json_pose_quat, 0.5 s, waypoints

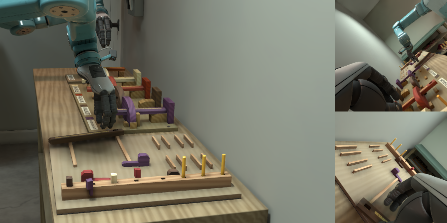R 421 -270 59, 1 -3 -100, 19 -98 3, 30, tips 15 24 124, 24 69 126, 7 69 125. L 522 289 164, 4 -53 -85, -6 85 -53, 5, tips 15 -37 124, 21 -56 125, 4 -57 125. Base. Camera 220 -1396 424, 30 91 -28, 95 -30 4
{"right": {"position": [0.421, -0.270, 0.059], "rotation": [0.015, 0.995, 0.097, 0.002], "gripper": 0.030, "thumb": [0.015, 0.024, 0.124], "index": [0.024, 0.069, 0.126], "middle": [0.007, 0.069, 0.125]}, "left": {"position": [0.522, 0.289, 0.164], "rotation": [0.012, -0.035, 0.961, -0.275], "gripper": 0.005, "thumb": [0.015, -0.037, 0.124], "index": [0.021, -0.056, 0.125], "middle": [0.004, -0.057, 0.125]}, "base": [0.000, 0.000, 0.000]}

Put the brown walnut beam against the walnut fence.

{"right": {"position": [0.421, -0.271, 0.030], "rotation": [0.015, 0.995, 0.103, -0.001], "index": [0.024, 0.069, 0.125]}, "left": {"thumb": [0.015, -0.036, 0.124]}}
